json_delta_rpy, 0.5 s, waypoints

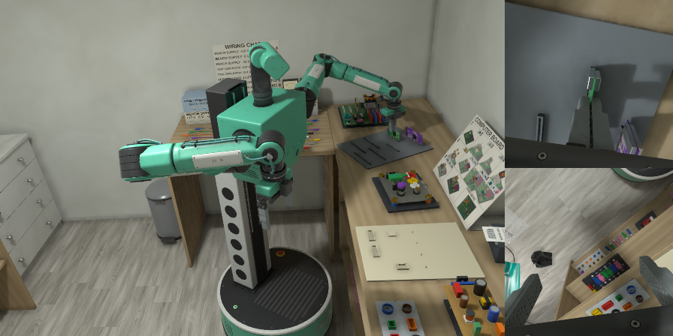R 382 -453 359, 0 0 -100, 0 100 0, 110. L 314 729 56, 0 0 -100, 57 82 0, 1. Base. Camera 932 -1243 1085, -53 68 -51, 82 56 -11

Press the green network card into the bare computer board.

{"right": {"position": {"x": 0.2, "y": -0.1, "z": -0.1}, "rotation": {"roll": 0.1, "pitch": 0.0, "yaw": 0.0}}, "left": {"position": {"x": -2.4, "y": 0.2, "z": 16.6}, "rotation": {"roll": -0.2, "pitch": 0.2, "yaw": 0.0}}}
